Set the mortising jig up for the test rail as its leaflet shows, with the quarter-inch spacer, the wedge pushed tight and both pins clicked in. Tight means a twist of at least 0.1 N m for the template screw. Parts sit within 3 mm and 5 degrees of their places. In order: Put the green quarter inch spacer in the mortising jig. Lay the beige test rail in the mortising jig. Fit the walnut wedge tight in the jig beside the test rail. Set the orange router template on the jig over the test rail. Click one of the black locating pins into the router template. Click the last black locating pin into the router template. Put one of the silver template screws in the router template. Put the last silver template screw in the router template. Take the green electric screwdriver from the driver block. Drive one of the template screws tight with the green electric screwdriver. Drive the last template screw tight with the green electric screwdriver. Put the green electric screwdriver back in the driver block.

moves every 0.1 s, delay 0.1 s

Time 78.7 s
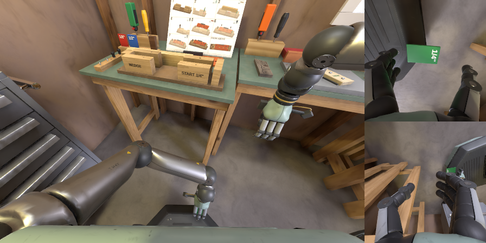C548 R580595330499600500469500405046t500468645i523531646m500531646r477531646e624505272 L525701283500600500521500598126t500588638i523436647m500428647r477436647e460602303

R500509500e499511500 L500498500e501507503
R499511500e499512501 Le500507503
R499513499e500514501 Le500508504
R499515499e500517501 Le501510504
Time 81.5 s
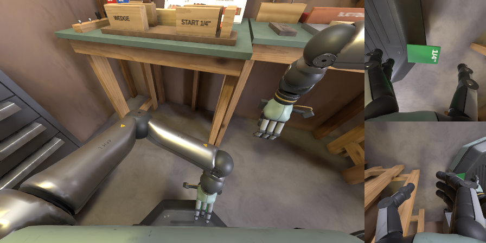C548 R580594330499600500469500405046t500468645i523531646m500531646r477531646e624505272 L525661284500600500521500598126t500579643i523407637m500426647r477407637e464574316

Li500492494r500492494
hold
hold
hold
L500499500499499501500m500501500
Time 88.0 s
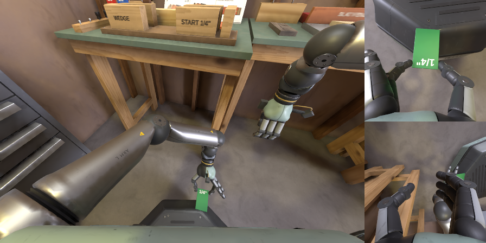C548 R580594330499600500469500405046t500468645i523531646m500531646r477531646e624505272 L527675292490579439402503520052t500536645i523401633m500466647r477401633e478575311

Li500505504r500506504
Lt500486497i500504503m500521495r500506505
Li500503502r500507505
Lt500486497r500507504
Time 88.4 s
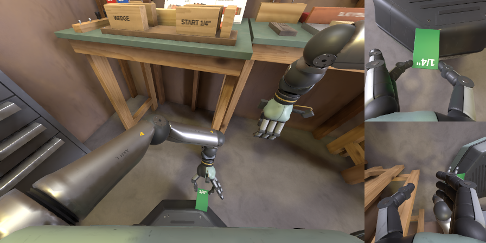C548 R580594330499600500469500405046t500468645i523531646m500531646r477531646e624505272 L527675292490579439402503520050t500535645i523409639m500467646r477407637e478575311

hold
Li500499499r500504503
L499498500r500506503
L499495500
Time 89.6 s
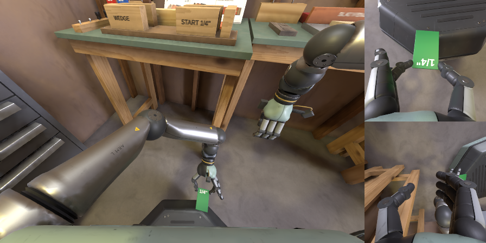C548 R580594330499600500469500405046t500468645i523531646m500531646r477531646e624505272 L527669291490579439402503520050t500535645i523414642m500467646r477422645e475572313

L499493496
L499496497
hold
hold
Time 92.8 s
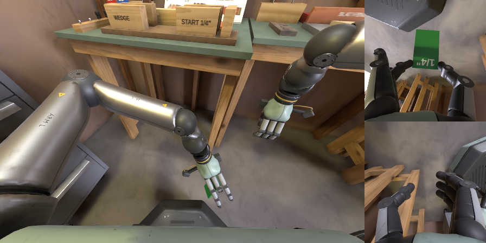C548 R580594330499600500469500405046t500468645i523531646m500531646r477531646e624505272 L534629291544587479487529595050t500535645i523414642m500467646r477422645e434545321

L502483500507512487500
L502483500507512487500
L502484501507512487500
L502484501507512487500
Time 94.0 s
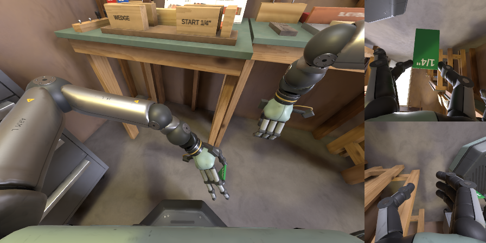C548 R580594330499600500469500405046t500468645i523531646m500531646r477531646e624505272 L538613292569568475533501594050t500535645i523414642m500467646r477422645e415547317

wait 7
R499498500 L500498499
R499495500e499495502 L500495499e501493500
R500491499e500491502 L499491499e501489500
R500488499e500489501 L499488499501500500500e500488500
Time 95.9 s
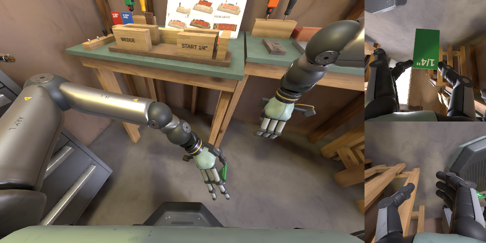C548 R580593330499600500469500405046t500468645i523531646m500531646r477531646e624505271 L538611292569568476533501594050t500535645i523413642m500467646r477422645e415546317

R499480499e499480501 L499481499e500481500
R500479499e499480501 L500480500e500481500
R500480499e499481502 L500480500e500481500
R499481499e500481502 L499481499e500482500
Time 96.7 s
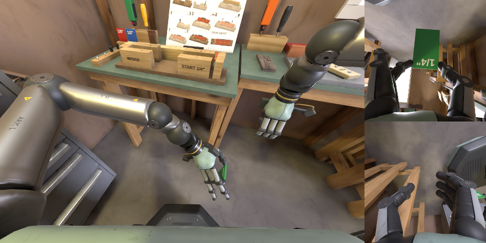C548 R580593330499600500469500405046t500468645i523531646m500531646r477531646e624506271 L538612292569569475533501594050t500535645i523413642m500467646r477422645e415547317

R500479499e499481501 L500480500e500481500
R500482499e500482502 L499482499e500483500
R499480499e499480502 L499479499e500481500
R499479499e499479502 L499479499e500481500
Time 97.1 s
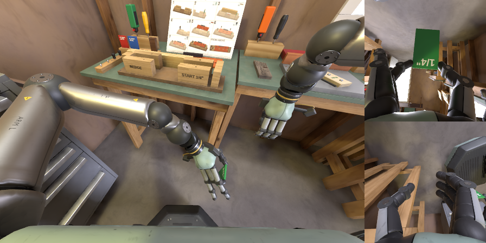C548 R580593329499600500469500405046t500468645i523531646m500531646r477531646e624506271 L538612292569569476533501594050t500535645i523413642m500467646r477422645e415547317

R499478499e499479502 L499479499e500480500
R499477499e499479501 L499478499e500479500
R499480499e499480502 L499480499e500480500
R500480499e499480502 L499479499e500481500
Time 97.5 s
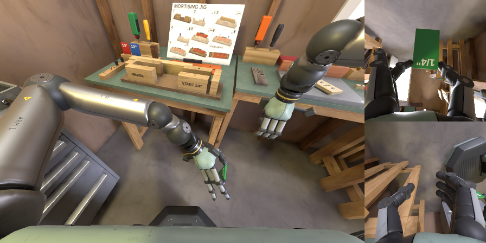C548 R580593329499600500469500405046t500468645i523531646m500531646r477531646e624505271 L538611292569569476533501594050t500535645i523413642m500467646r477422645e415547317

R500479499e499479502 L500478500e500480500
R499477499e499479502 L500478499e500480500
R499476499e499478502 L499477499e500478500
R499477499e499478502 L499478499e500478500
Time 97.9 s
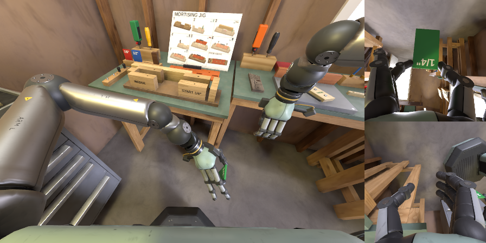C548 R580593329499600500469500405046t500468645i523531646m500531646r477531646e624506271 L538612292569568476533501594050t500535645i523413642m500467646r477422645e415547317

R499477499e499478502 L499477500e500478500
R499477499e499478502 L499477499e500479500
R499478499e499478502 L499478499e500479500
R499478499e499478502 L499478499e500479500
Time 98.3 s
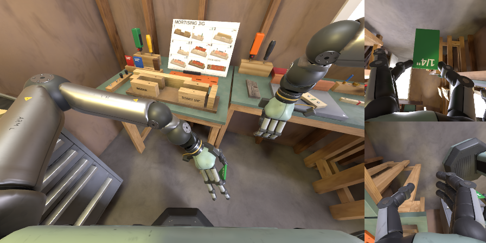C548 R580593329499600500469500405046t500468645i523531646m500531646r477531646e624506271 L538612292569569476533501594050t500535645i523413642m500467646r477422645e415547317

R499476499e498477501 L499476499e500478500
R499477499e499478501 L499478499e500479500
R499479499e499480502 L499480499e500480500
R499480499e499480502 L500479500e500481500
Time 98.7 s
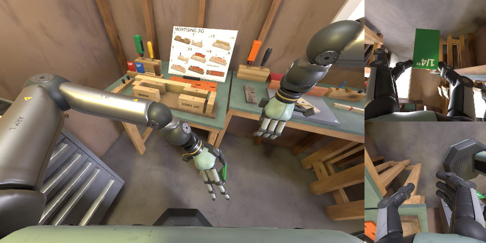C548 R580593329499600500469500405046t500468645i523531646m500531646r477531646e624506271 L538612292569569476533501594050t500535645i523413642m500467646r477422645e415547317

R499478499e499479502 L500478500e500480500
R499477499e499479502 L499478499e500479500
R499478499e499480502 L499479498e500479500
R499479499e499480502 L499479499e500480500
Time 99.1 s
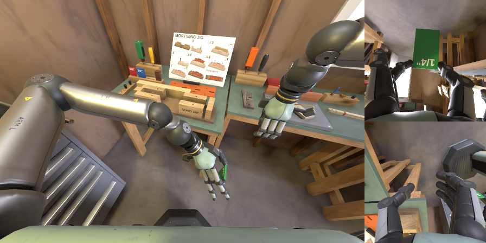C548 R580593329499600500469500405046t500468645i523531646m500531646r477531646e624506271 L538612292569569476533501594050t500535645i523413642m500467646r477422645e415547317

R499482499e499480502 L499482499e500482500
R499485499e499481503 L499485499e500484500
R499488499e499486503 L499488499e500488500
R499491499e499491502 L499491499e500492500
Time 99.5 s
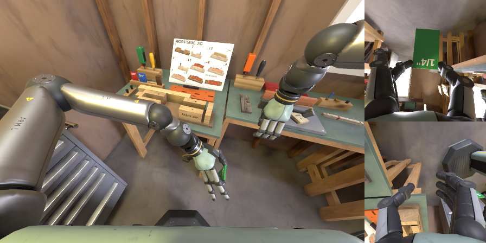C548 R580594329499600500469500405046t500468645i523531646m500531646r477531646e624506271 L538613292569569476533501594050t500535645i523413642m500467646r477422645e415547317

Re499496502 L499495499
R499497499
hold
hold
R499497499 L499497499
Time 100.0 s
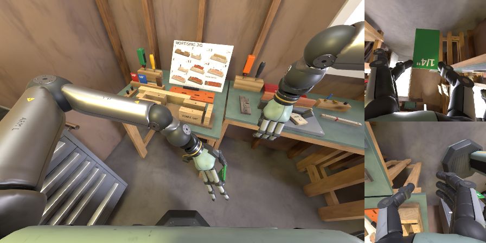C548 R580595329499600500469500405046t500468645i523531646m500531646r477531646e624505271 L538614292569569476533501594050t500535645i523413642m500467646r477422645e415547317

R499493499e499494502 L499493499e500495500
R499487499e499488502 L499487499e500489500
R499481499e499482502 L499481499e500482500
R499476499e499479501 L499476499e500479500
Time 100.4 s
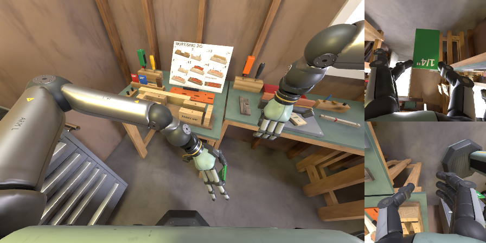C548 R580594329499600500469500405046t500468645i523531646m500531646r477531646e624505271 L538613292569568476533501594050t500535645i523413642m500467646r477422645e415547317

R499473499e498477501 L499473499e499477500
R499474499e498477501 L499475499e500477500
R499476499e499478502 L499477499e500478500
R499479499e499479502 L499479499e500480500
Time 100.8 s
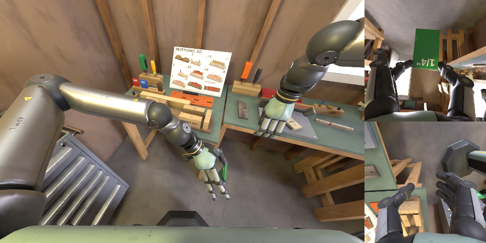C548 R580593329499600500469500405046t500468645i523531646m500531646r477531646e624505271 L538611292569568476533501594050t500535645i523413642m500467646r477422645e415546317

R499479499e499479502 L499479499e500480500
R499478498e499479502 L499479499e500480500
R499477498e499479502 L499478499e500479500
R499477499e499478502 L499477499e500479500
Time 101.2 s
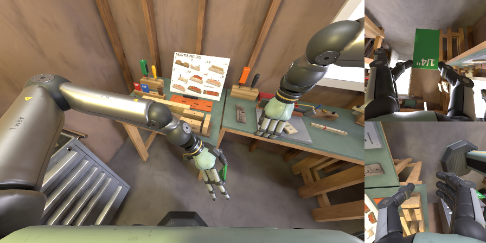C548 R580593329499600500469500405046t500468645i523531646m500531646r477531646e624505271 L538612292569569476533501594050t500535645i523413642m500467646r477422645e415546317

R499479499e499479502 L499479499e500480500
R499478499e498479502 L499478499e500479500
R499479499e498480502 L499479499e500480500
R499480499e499480502 L499480499e500481500
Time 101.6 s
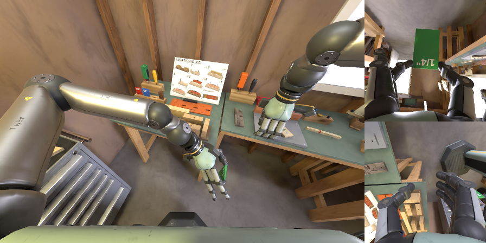C548 R580593329499600500469500405046t500468645i523531646m500531646r477531646e624505271 L538612292569569476533501594050t500535645i523413642m500467646r477422645e415546317

R499483498e499481503 L499484499m500520496r500501500e500483500
R499489498e500485504 L499489499e500488500
R499495499
hold
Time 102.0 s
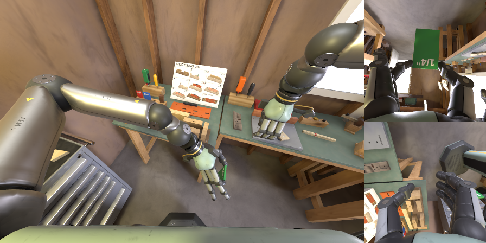C548 R580595329499600500469500405046t500468645i523531646m500531646r477531646e624505271 L538613292569569476533501594050t500535645i523413642m500467646r477423645e415547317

hold
hold
L498498498
hold
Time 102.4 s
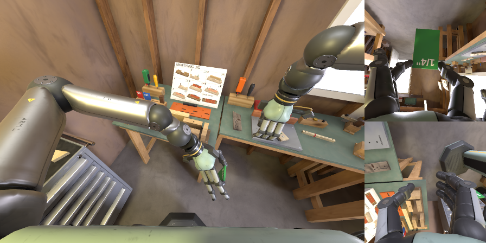C548 R580595329499600500469500405046t500468645i523531646m500531646r477531646e624505271 L538614292569569475533501594050t500535645i523413642m500467647r477423645e415547317

B504500500
B512501500
B520502500
L499500503 B528503500
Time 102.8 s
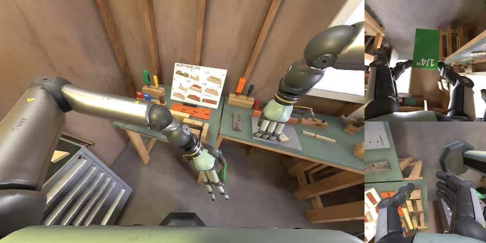C547 R580595330499600501469500405046t500468645i523531646m500531646r477531646e624505273 L537613292569569476533500594050t500535645i523413642m500467647r477423645e415547319

B535504500
B541505499
B545505499
B550505499
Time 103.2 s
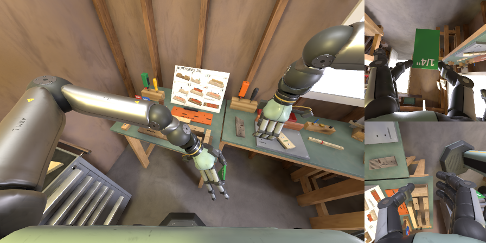C548 R580595330499600500469500405046t500468645i523531646m500531646r477531646e624505274 L537614293569569476533501594050t500535645i523413642m500467647r477423645e414547320

B552505500
B554506500
B555506500
B554505499
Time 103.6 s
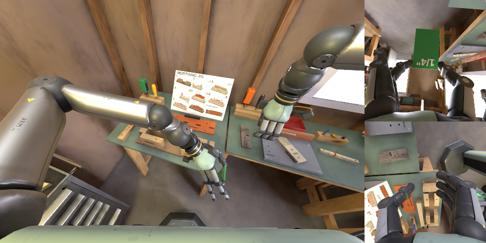C548 R580595330499600500469500405046t500468645i523531646m500531646r477531646e624505272 L538614292569569476533501594050t500535645i523413642m500467647r477423645e415547317

B552505499
B550505499
B545505500
B539504500
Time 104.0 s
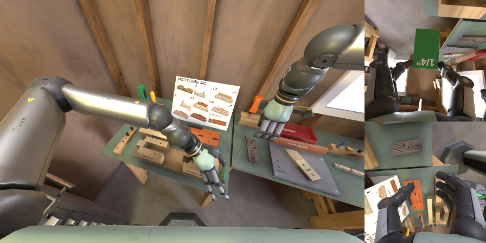C548 R580595329499600500469500405046t500468645i523531646m500531646r477531646e624505271 L538614292569568475533501594050t500535645i523413642m500467647r477423645e415547316

R498498497 B533504500
B525503500
B518502500
B510501499
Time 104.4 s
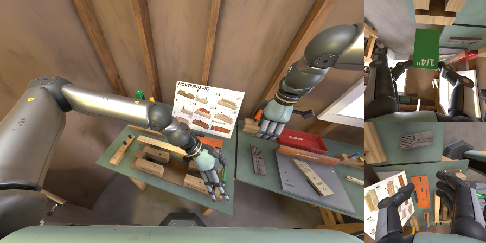C548 R580595329499600500469500405046t500468645i523531646m500531646r477531646e625505270 L538614291569568475533501594050t500535645i523413642m500467647r477423645e415547316

hold
hold
hold
hold
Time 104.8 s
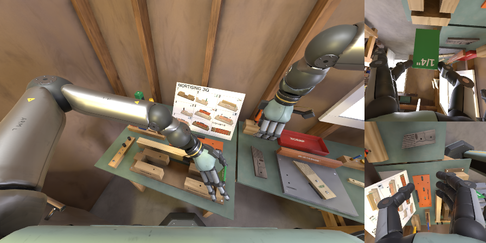C548 R580595329499600500469500405046t500468645i523531646m500531646r477531646e625505271 L538613292569569476533501594050t500535645i523413642m500467647r477423645e415547317

hold
hold
hold
hold
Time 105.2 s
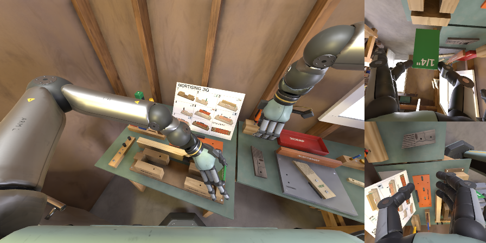C548 R580595329499600500469500405046t500468645i523531646m500531646r477531646e624505271 L538614292569568475533501594050t500535645i523413642m500467647r477423645e415547317

L499499498
hold
hold
hold
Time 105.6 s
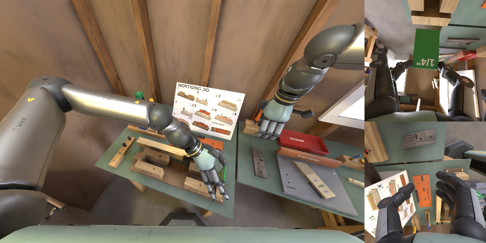C548 R580595329499600500469500405046t500468645i523531646m500531646r477531646e624505271 L538614292569569476533501594050t500535645i523413642m500467647r477423645e415547317

hold
L498506500500500499500
L498512502499500497500
L497514503498500497500
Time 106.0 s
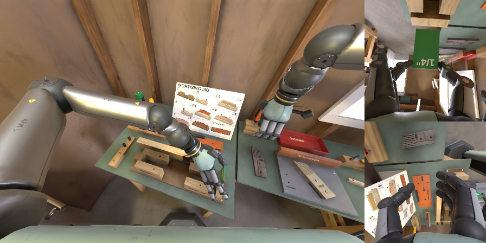C548 R580595329499600500469500405046t500468645i523531646m500531646r477531646e624505271 L537616292569568475533501594050t500535645i523413642m500467647r477423645e415548317

L497514503499500497500
L497514502499500497500
L498512501499500497500
L498507501
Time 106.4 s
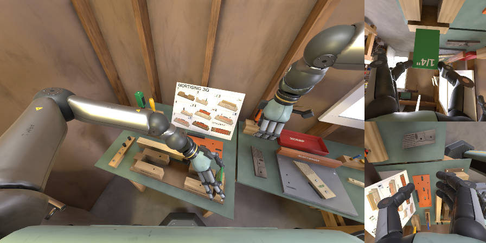C548 R580595329499600500469500405046t500468645i523531646m500531646r477531646e624505271 L537622294572564474533501594050t500535645i523413642m500467647r477423645e412555316

L499502500
hold
hold
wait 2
L498498498
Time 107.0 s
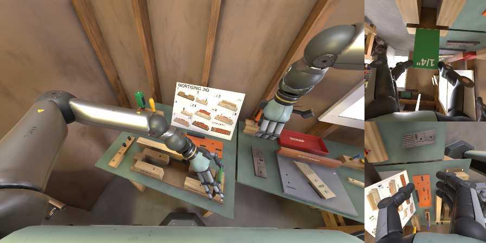C548 R580595329499600500469500405046t500468645i523531646m500531646r477531646e624505271 L537623294573563473533501594050t500535645i523413642m500467647r477423645e411557315

hold
hold
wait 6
L499511499
L500522499499501499500
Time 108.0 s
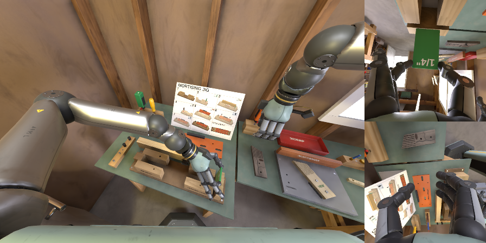C548 R580595329499600500469500405046t500468645i523531646m500531646r477531646e624505271 L537623294573563473533501594050t500535645i523413642m500467647r477423645e411557315

L500528498
L500529499e506515500
L501525499e506513500
L500520498
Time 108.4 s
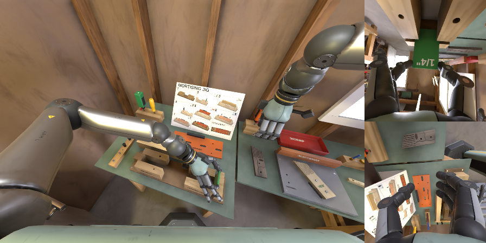C548 R580595329499600500469500405046t500468645i523531646m500531646r477531646e624505271 L537634294573562472534502594050t500535645i523413642m500467647r477423645e413564315

L499514498
L499508499
hold
L499500499
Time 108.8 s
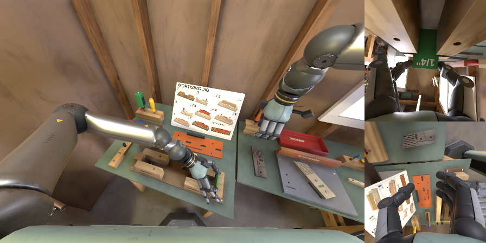C548 R580595329499600500469500405046t500468645i523531646m500531646r477531646e624505271 L537641294573562472534502594050t500535645i523413642m500467647r477423645e414569315

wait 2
Lt500489498m500516497
L499498499t500496499i500499500m500505499
Lt500501500m500499500
hold
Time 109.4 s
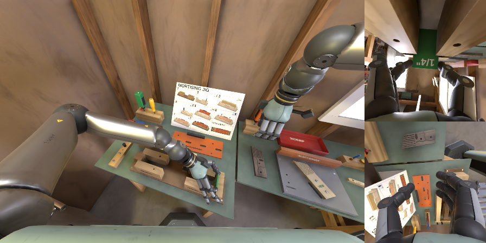C548 R580595329499600500469500405046t500468645i523531646m500531646r477531646e624505271 L537641294573562472534502594052t500535645i523413642m500466647r477423645e414569315

Lt500501500
Lt500501500m500499500
Lt500503500m500497500r500497499
Lt500507500i500494496m500493500r500490495
Lt500508500i500489492m500492500r500486493
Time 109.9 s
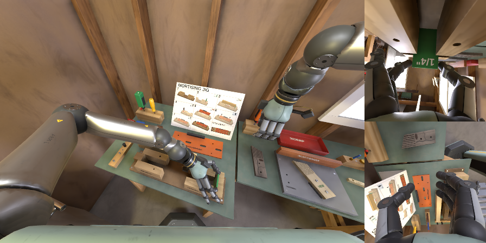C548 R580595329499600500469500405046t500468645i523531646m500531646r477531646e624505271 L537641294573562472534502594057t500538645i523413641m500463647r477422644e414569315

Lt500506500m500494500r500486492
Li500491493m500497500r500487492
Li500493494r500489492
Lr500491493
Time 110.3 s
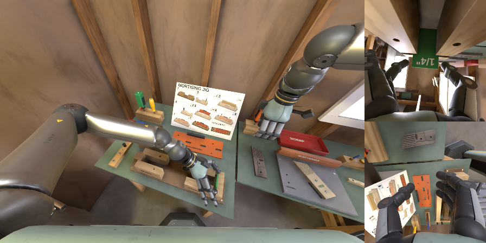C548 R580595329499600500469500405046t500468645i523531646m500531646r477531646e624505271 L537641294573562472534502594069t500544645i523401633m500457647r477405635e414569315

Lr500494495
hold
hold
L499489499
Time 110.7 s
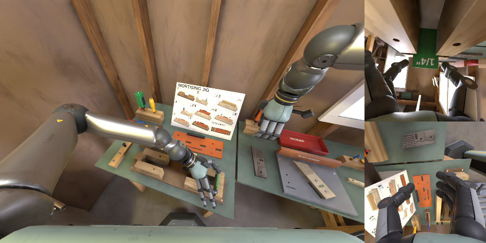C548 R580595329499600500469500405046t500468645i523531646m500531646r477531646e624505271 L537641294573562472534502594070t500544645i523398630m500457647r477398630e414569315

R497500499 L499478499
R487504500499500500500 L497473501501500501500
R476509501 L492473504501500502500
R464515503498500500500 L480474514502500505500
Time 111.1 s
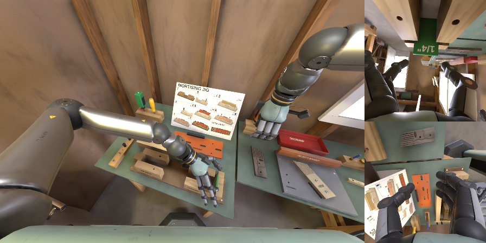C548 R577596330499600499469499405046t500468645i523531646m500531646r477531646e623505273 L537632295572563473534501594070t500544645i523398629m500457647r477398629e412564315

R456518505497500501500 L469478523503500508500e484464497
R453519505497500501500e476510537 L462482528504500509500e482463493
R453519504498500502500 L460485530504500510500e483467491
R453520504498500502500 L459487531504500510500e482470490
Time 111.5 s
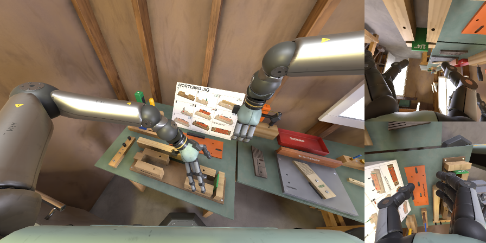C548 R559604332499600495469495405046t500468645i523531646m500531646r477531646e614506286 L523623305565573476533501594070t500544645i523398629m500457647r477398629e406550313

R453520504497499501500 L459488531504500511500
R454520504497499501500 L459489530504500511500
R453521504498500502500 L459490531504500510500
R453520505498500502500 L459491532504499510500
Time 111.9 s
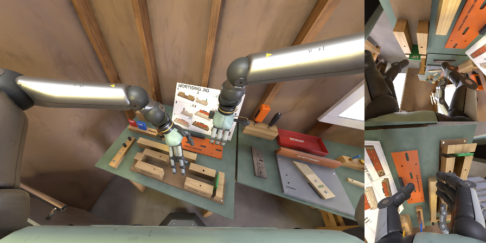C548 R538615334497599490470490405046t500468645i523531646m500531646r477531646e599511301 L505619319553583481533501594070t500544645i523398629m500457647r477398629e399538308

R454520505498500501500 L460491531504499511500
R455520504498500501500 L460490531504500511500
R455520504498500502500e459517517 L460491531504500510500e502480494
R454521504497500502500 L460492532504499511500e504480495
